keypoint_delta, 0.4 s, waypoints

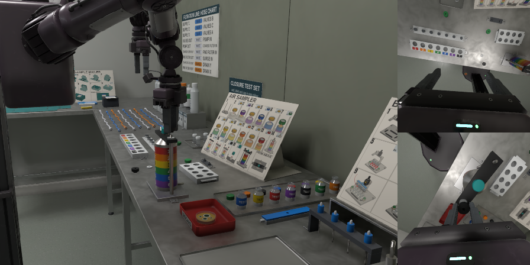R -82 229 1039, 0 100 0, 50 0 87, 27. L -232 88 1461, 0 100 0, 43 0 -90, 110. Base. Camera 454, 0 23 97, 100 -1 0

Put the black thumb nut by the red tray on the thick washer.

R500502499513500523487500477 L500500500500500500500500500 B500500500
